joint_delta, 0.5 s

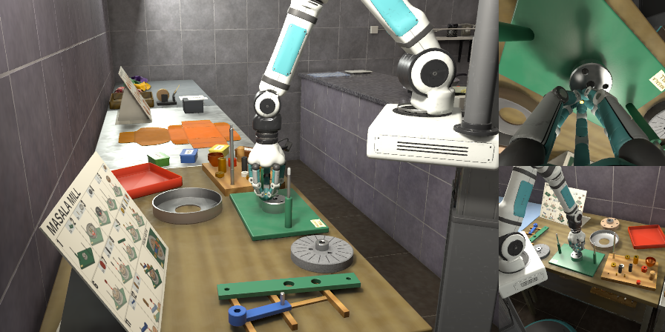R joints -22 31 127 1 21 -87, 433 154 913, 1 1 -100, -31 95 1, 1, tips 0 -8 145, 7 -2 147, 5 7 146, -6 7 147, -8 -3 147. Torso joints 777. Base. Camera 12 1288 1375, 37 -88 -30, -92 -38 -1

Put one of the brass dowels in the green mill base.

R500497498499511501499t500499500i501500500m501500500r500501500l500500499 T499 B500500500
